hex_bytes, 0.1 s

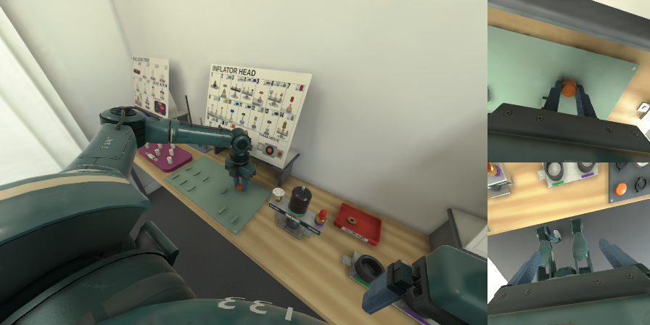R 209 264 22, 0 100 0, 79 0 -61, 110. L -12 463 463, 1 100 0, 79 -1 -62, 27. Base. Camera 479, 0 60 80, 100 0 0

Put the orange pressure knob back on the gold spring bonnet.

8008008008008008000008018017C0800800800DC8800800800
